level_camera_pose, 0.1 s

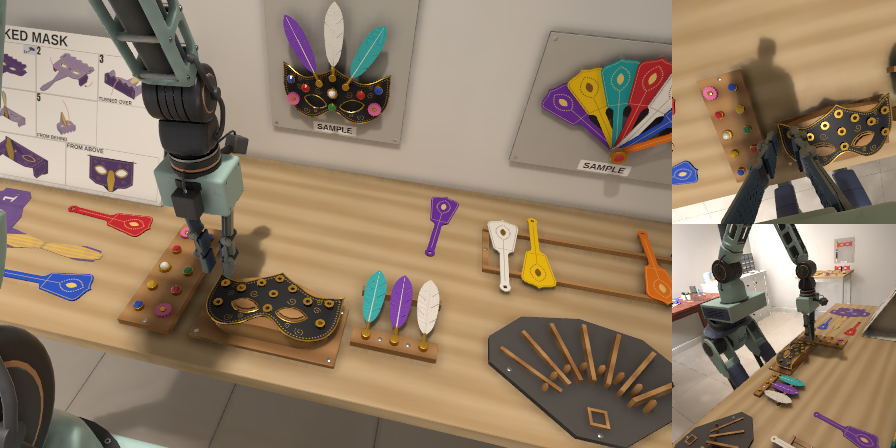R -167 538 503, 1 100 0, 97 -1 -23, 22. Camera 615, 2 67 74, 100 -3 0
R458635376501600500597499477022

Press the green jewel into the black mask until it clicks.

R448637381500600500597500477022
